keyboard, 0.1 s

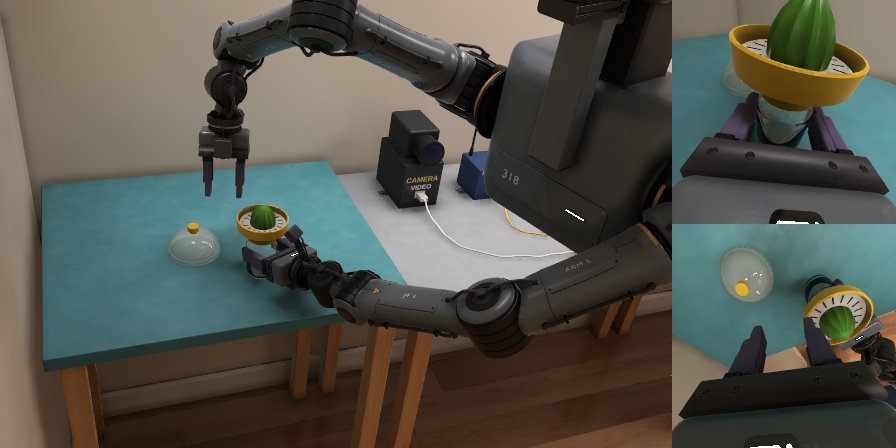R -159 738 1202, 1 98 -20, 100 0 3, 50. L -76 854 1172, -66 19 73, 74 0 67, 64. Base. Camera 911, 5 55 83, 100 -9 0

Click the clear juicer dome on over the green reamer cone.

R> a14 f13 w5 i1 L> x9
